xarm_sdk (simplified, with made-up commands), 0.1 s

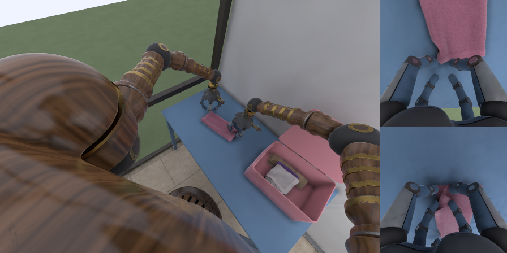R 704 59 815, -5 9 -99, -57 81 10, 44, tips 0 -32 179, 31 0 179, 0 32 179, -32 0 179. L 759 318 834, -8 -5 -100, -90 -43 9, 44, tips 0 32 179, 32 0 179, 0 -32 179, -32 0 179. Base. Head 35 58. Camera 96 42 1685, 43 30 -85, 57 -82 0
right.set_servo_cartesian([704.5, 59.1, 815.5, 174.0, 0.5, -144.9])
right.set_gripper_position(192)
right.move_thumb(0.0, -31.7, 178.9)
right.move_index(31.5, 0.2, 178.9)
right.move_middle(0.0, 31.9, 179.1)
right.move_ring(-31.9, 0.2, 178.8)
left.set_servo_cartesian([758.5, 318.0, 833.5, 174.8, -0.4, -64.6])
left.set_gripper_position(191)
left.move_thumb(0.0, 32.0, 179.1)
left.move_index(32.2, 0.2, 179.0)
left.move_middle(0.2, -31.6, 178.9)
left.move_ring(-32.0, 0.0, 179.0)
base.move(0.0, 0.0, 0.0)
head.move(35.1, 58.0)

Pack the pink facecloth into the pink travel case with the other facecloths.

right.set_servo_cartesian([710.4, 49.8, 815.4, 174.0, 0.5, -144.8])
right.move_thumb(0.0, -32.3, 178.9)
right.move_index(31.9, -0.3, 178.4)
right.move_middle(0.0, 31.8, 179.1)
right.move_ring(-32.1, 0.3, 178.8)
left.set_servo_cartesian([758.1, 317.8, 840.2, 174.7, -0.4, -64.6])
left.set_gripper_position(195)
left.move_thumb(0.0, 31.7, 179.2)
left.move_middle(-0.5, -32.5, 178.7)
left.move_ring(-32.9, 0.2, 179.0)
head.move(35.0, 58.0)
